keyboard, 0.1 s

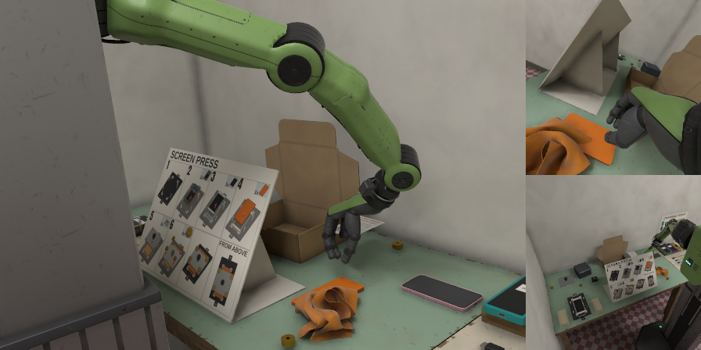R 109 450 1006, -21 97 -11, -60 -4 80, 14, tips 15 32 125, 24 61 125, 6 61 125, -10 40 66. Base. Camera 528, -3 26 97, 99 10 0

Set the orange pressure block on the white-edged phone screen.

> r2 s1
